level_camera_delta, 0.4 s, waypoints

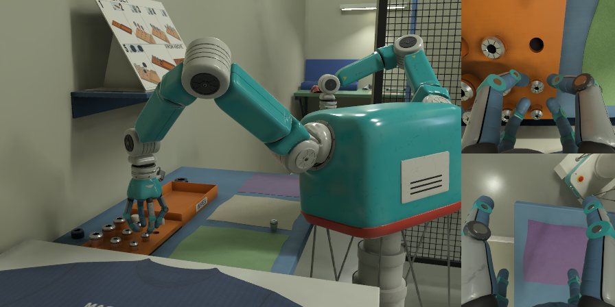R 346 345 1704, 0 100 0, -83 0 -56, 126, tips 0 -73 123, 72 0 123, 0 72 123, -72 0 123. L -212 431 1118, 0 100 0, 89 0 45, 34, tips 0 24 123, 24 0 123, 0 -24 123, -24 0 123. Base. Camera 488, 0 22 98, 100 1 0

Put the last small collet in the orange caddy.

R500500500 L600492623501500500501t500500500i499500500m500500500r500500500 B500500500
